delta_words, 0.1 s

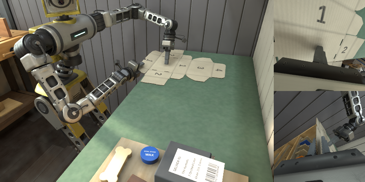R 6 476 1059, 55 7 83, 31 -94 -13, 15. L 153 476 1092, -12 94 -32, -37 -35 -86, 0. Base. Camera 492, -2 52 85, 100 4 0

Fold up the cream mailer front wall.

R right 1 up 2 tipaway 0 close 14 L left 2 down 5 away 1 tipleft 1 open 1
